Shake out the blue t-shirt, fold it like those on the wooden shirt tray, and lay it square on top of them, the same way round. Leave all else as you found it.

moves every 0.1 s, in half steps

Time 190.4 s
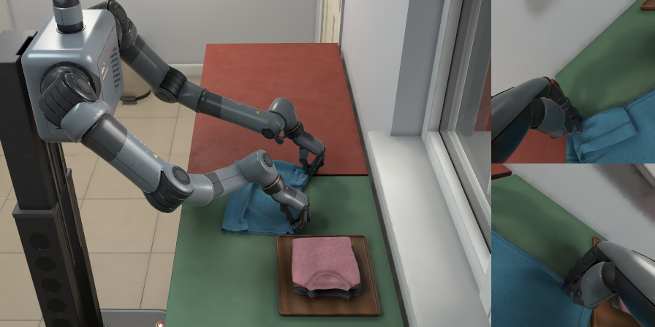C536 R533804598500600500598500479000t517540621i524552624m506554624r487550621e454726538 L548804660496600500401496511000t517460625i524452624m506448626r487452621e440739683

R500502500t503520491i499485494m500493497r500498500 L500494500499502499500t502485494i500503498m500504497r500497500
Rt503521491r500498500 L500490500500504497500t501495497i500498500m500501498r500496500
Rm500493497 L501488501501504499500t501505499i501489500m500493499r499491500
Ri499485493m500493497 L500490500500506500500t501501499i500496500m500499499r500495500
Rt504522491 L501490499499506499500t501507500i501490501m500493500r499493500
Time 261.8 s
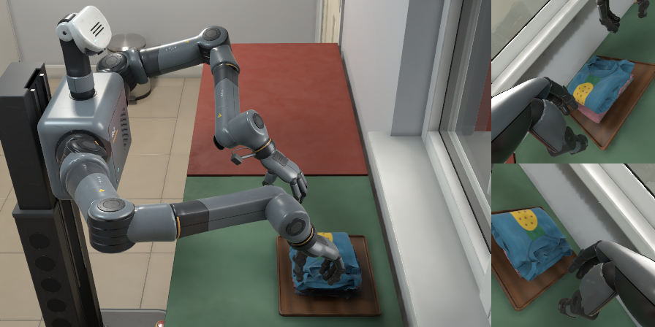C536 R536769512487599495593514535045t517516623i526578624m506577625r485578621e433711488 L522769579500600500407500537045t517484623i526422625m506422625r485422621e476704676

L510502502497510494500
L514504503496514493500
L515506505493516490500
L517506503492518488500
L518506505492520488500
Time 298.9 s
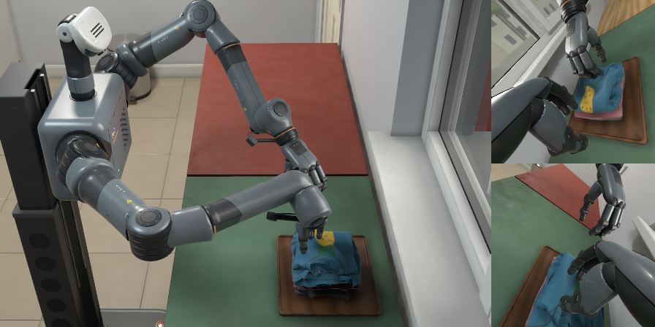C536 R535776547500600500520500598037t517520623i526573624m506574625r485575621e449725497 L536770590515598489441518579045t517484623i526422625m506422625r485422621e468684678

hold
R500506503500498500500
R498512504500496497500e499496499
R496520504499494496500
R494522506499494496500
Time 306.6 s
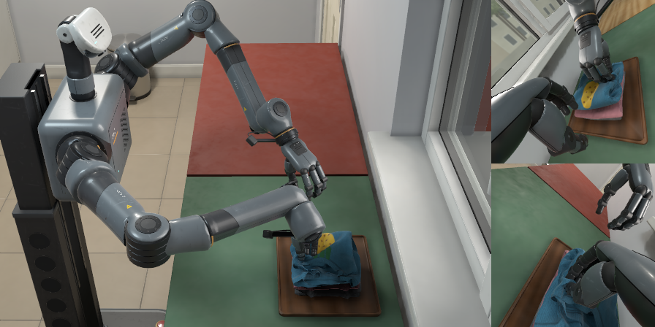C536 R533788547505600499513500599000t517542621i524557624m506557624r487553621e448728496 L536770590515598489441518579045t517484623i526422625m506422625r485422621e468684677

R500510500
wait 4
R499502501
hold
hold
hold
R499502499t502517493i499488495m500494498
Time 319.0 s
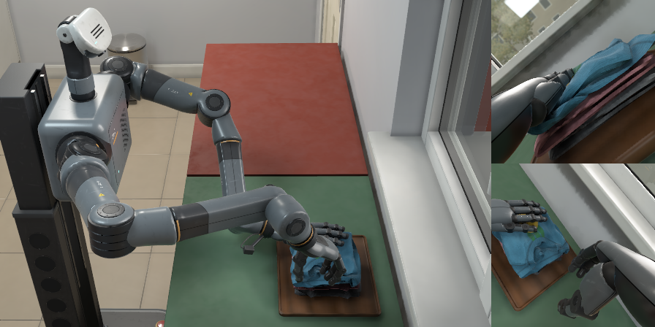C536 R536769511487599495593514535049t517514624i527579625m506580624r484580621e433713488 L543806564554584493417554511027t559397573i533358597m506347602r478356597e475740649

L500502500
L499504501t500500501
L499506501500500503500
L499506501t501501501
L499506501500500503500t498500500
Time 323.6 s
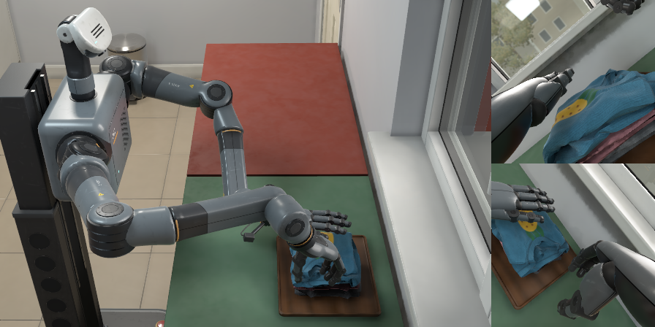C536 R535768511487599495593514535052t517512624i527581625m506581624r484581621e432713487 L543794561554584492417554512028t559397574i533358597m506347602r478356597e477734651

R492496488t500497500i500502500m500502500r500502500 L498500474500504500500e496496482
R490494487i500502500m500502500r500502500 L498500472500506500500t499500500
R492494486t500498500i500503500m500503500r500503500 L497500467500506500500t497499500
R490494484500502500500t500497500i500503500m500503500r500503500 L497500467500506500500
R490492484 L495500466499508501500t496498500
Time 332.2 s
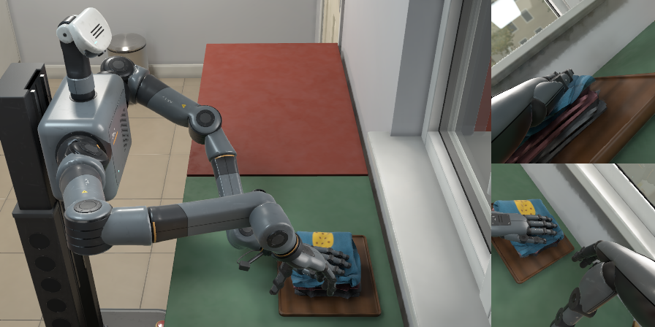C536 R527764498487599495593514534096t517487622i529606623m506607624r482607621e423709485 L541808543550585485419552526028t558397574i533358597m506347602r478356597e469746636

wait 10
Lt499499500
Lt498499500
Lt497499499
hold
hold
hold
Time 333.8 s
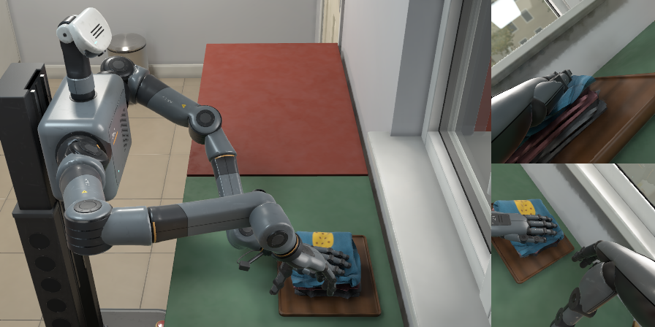C536 R527764498487599495593514534096t517487622i529606623m506607624r482607621e423709485 L541808543550585485419552526027t555396573i533358597m506347602r478356597e469746636

Lt498499501
Lt497499501
Lt498500501
hold
Lt501501500
Lt501500500
Lt499500500
Lt499499500
Lt500500499
Lt500500499
Lt498499500
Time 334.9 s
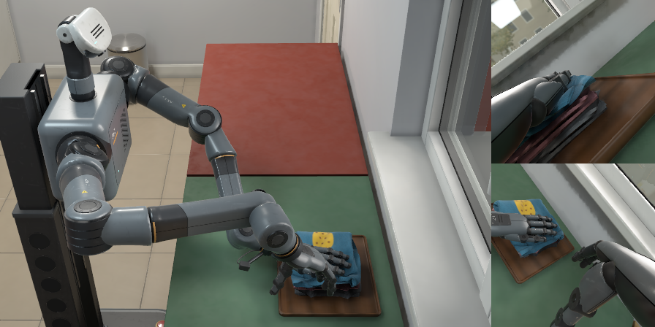C536 R527764498487599495593514534096t517487622i529606623m506607624r482607621e423709485 L541808543550585485419552526026t553395573i533358597m506347602r478356597e469746636

Lt499500500
hold
Lt500501500
Lt500500501
Lt499500500
Lt499499500
Lt500500499
Lt502501500
L500494500t498499500
L500488500t502500500
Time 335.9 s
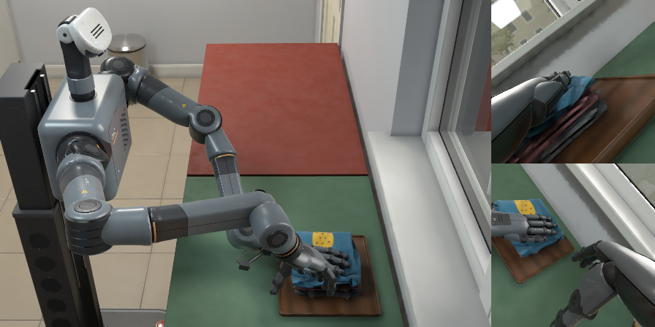C536 R527764498487599495593514534096t517487622i529606623m506607624r482607621e423709485 L541807543550585485419552526026t552395574i533358597m506347602r478356597e469746636

L500482500499500501500t503500500
L500480503t502500500
L499476501t503501500
L499474501t503501500
L499472501t502501500
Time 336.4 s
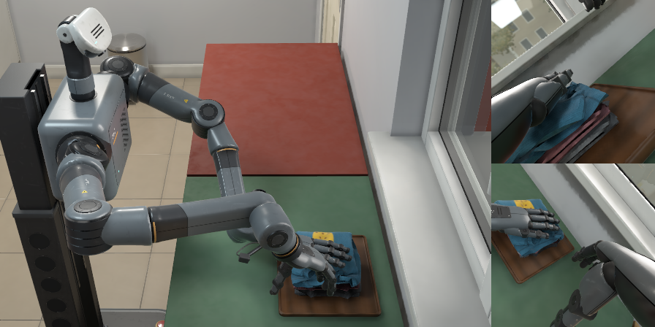C536 R527764498487599495593514534096t517487622i529606623m506607624r482607621e423709485 L541801543550585484418552525027t557396574i533358597m506347602r478356597e471743638

L499472501501500501500t502501500
L499470501
L497468503501500501500e510474510
L496466507503502509500e514470512
L495466513505502514500e514466520
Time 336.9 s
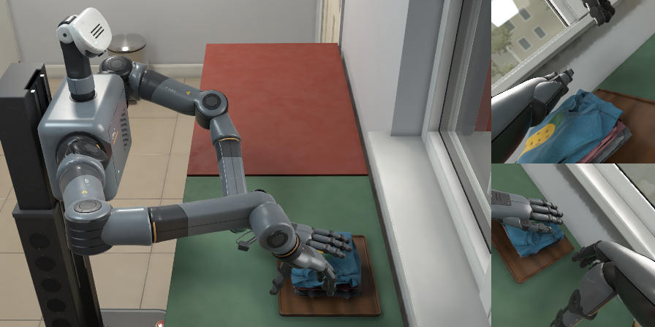C536 R527764498487599495593514534096t517487622i529606623m506607624r482607621e423709485 L540792544546588485416548527028t558397574i533358597m506347602r478356597e474737642

L493464518507502516500e514464526
L488464525507502516500e513464534
L482464534505502517500e515462541
L479466539505502517500e513462546
L476466545507502516500e509462553
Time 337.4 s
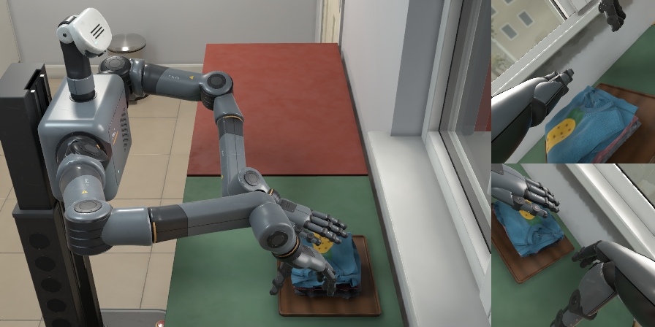C536 R527764498487599495593514534096t517487622i529606623m506607624r482607621e423709485 L535783553532594489411534531028t558397574i533358597m506347602r478356597e478727651

L475466549507502516500e506464555
Re500498500 L472468555505502517500e504464557
L472470557505502517500e501464559
L470472559505502514500e497466555
L470474559505502514500
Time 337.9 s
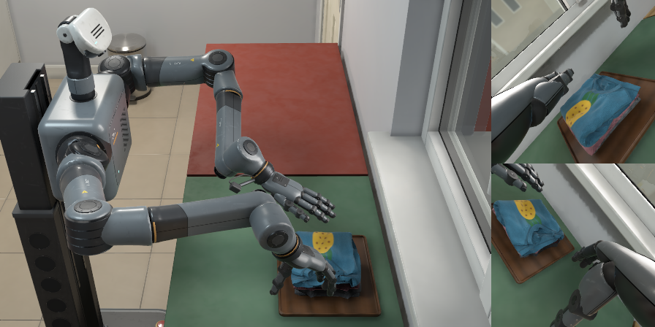C536 R527764498487599495593514534096t517487622i529606623m506607624r482607621e423709485 L527775568519598493408520534028t558397574i533358597m506347602r478356597e479718667

L472476557505502514500
L472478555505502511500
L475480549504500510500
L478484546504500510500
L481486538504502510500e488478537
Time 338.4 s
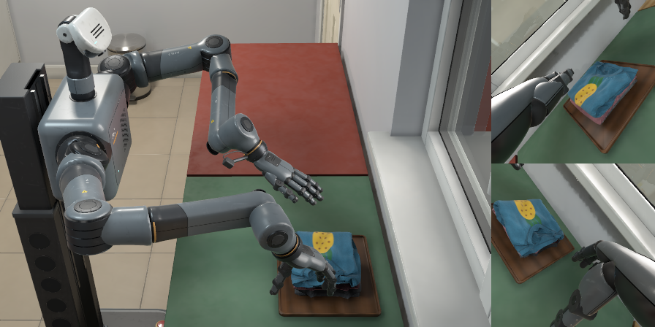C536 R527764498487599495593514534096t517487622i529606623m506607624r482607621e423709485 L520770581509600496407510536028t558397574i533358597m506347602r478356597e476712681

L484488529e489480527
L491494517501500504500
R499500499
hold
hold
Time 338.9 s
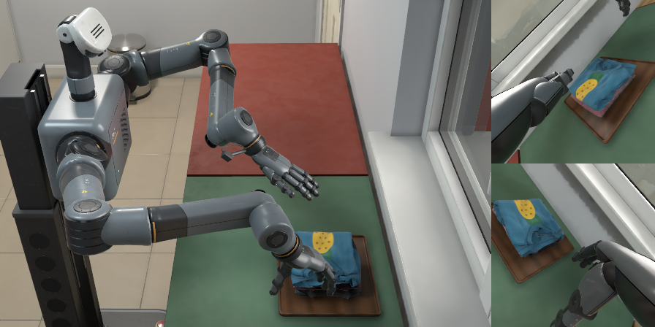C536 R527764498487599495593514534096t517487622i529606623m506607624r482607621e423709485 L519769584506600497407507536028t558397574i533358597m506347602r478356597e475710684

hold
hold
hold
hold
hold
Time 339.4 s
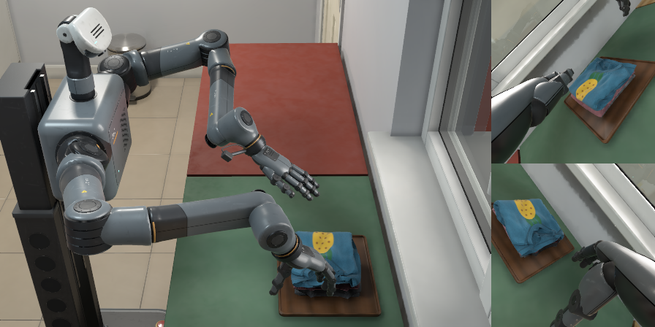C536 R527764498487599495593514534096t517487622i529606623m506607624r482607621e423709485 L519769584506600497407507536028t558397574i533358597m506347602r478356597e475710684

hold
hold
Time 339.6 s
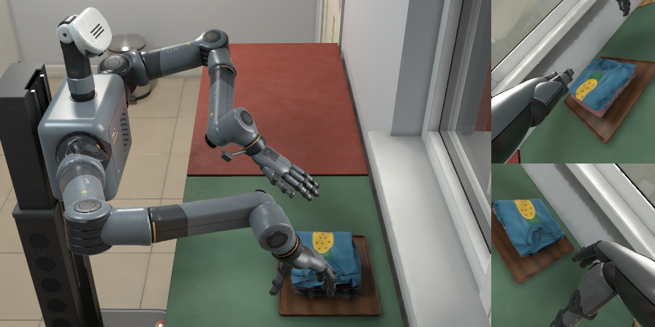C536 R527764498487599495593514534096t517487622i529606623m506607624r482607621e423709485 L519769584506600497407507536028t558397574i533358597m506347602r478356597e475710684

hold
hold
hold
hold
hold
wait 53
done
